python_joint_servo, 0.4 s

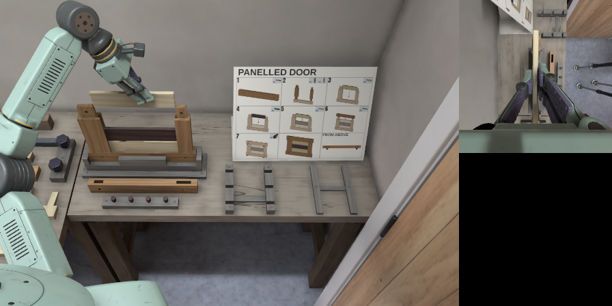R joints -28 106 61 69 64 105 45, 760 -168 323, -6 -42 -91, -98 17 -1, 8. Torso joints 619. Base. Camera 2 -228 1078, 58 -13 -81, -18 -98 2
arm.servo_j([-0.484, 1.842, 1.060, 1.205, 1.125, 1.835, 0.784])
arm.gripper.move(0.008)
torso.move(0.619)
base.move(0.000, 0.000, 0.000)

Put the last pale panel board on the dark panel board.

arm.servo_j([-0.531, 1.793, 1.110, 1.302, 1.125, 1.763, 0.781])
arm.gripper.move(0.000)
